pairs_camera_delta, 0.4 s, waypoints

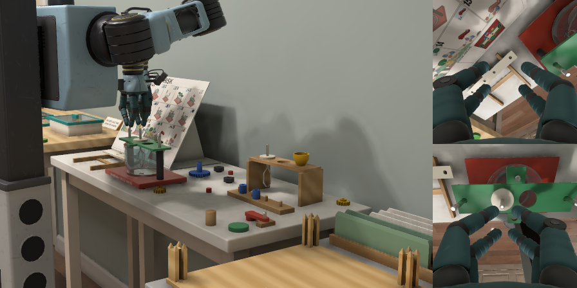R -233 -66 1814, 1 98 18, 54 14 -83, 16, tips 18 -15 131, 19 17 131, -19 12 130, -19 -12 130. L -239 -99 1981, 0 98 18, -19 18 -97, 41, tips 18 29 131, 19 -28 131, -19 -29 131, -19 29 131. Base. Camera 430, 0 -98 -18

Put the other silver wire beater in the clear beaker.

R: position x=+135 y=+5 z=-61 rotation rx=+0.1 ry=+15.2 rz=+3.0 grip=+1 thumb thumb_x=+0 thumb_y=-1 thumb_z=+0 index index_x=+0 index_y=+0 index_z=+0 middle middle_x=+0 middle_y=+4 middle_z=+1 ring ring_x=+0 ring_y=-3 ring_z=+0 | L: position x=+0 y=+0 z=+0 grip=+1 thumb thumb_x=+0 thumb_y=+0 thumb_z=+0 index index_x=+0 index_y=+0 index_z=+0 middle middle_x=+0 middle_y=+0 middle_z=+0 ring ring_x=+0 ring_y=+0 ring_z=+0 | base forward=+0 left=+0 turn_left=+0.0
